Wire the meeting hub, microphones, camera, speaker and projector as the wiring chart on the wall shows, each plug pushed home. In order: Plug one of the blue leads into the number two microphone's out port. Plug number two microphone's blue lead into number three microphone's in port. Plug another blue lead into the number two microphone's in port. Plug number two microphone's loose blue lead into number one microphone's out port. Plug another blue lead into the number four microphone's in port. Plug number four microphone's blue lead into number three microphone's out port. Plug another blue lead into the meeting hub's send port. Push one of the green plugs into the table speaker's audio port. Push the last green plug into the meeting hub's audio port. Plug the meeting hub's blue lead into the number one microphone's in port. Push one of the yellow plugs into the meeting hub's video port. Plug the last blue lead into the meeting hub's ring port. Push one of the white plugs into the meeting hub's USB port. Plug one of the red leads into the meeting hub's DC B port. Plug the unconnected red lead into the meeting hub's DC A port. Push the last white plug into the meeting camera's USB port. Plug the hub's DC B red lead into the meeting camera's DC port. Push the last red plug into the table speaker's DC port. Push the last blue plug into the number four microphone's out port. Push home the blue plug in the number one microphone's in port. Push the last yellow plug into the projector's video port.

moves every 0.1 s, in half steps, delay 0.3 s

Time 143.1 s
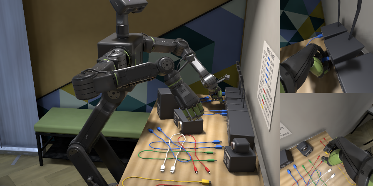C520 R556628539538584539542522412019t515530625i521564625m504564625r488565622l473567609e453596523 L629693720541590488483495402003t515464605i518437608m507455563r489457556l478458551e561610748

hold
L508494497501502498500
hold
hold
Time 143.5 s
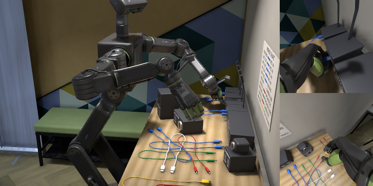C520 R556628539538584539542522412019t515530625i521564625m504564625r488565622l473567609e453596523 L629694721542591494483501401002t515463605i518437609m507455563r489457556l478458551e562611747

hold
L504496498t504486492i504521488
L499496502t500501500i500501500
L497498500t500502500i500498500
Lt500504500i500495500
Lt500503500
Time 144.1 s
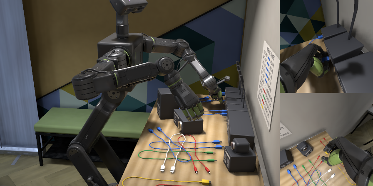C520 R556628539538584539542522412019t515530625i521564625m504564625r488565622l473567609e453596523 L629694721542591494482502402003t515464605i518438609m507455563r489457556l478458551e562611746

L496498502
L485498505500498500500t501503500i500501499m500501503r500501502l500501502
L475500507500496500500t501503501m500502507r500501504l501503503
L472502508500494500500m500502507r501503505l501502505
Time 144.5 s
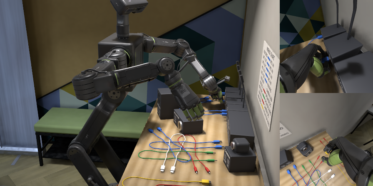C520 R556628539538584539542522412019t515530625i521564625m504564625r488565622l473567609e453596523 L629694720542590494482502402008t515467605i518433609m507455563r489457556l478458551e562611747

L474502506500494500500t501502501m500501507r500501506
L483500504m500500505r500500504
Lr500499503l500500502
Lm500499502r500500502
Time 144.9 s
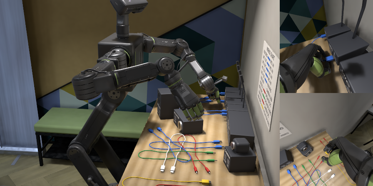C520 R556628539538584539542522412019t515530625i521564625m504564625r488565622l473567609e453596523 L624694721542590495485502401009t516470606i518434608m507457569r490459561l479461555e561611748

Lr500500502l500500502
hold
Lr500501501l500500502
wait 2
Lt500495500i500505500l501500500
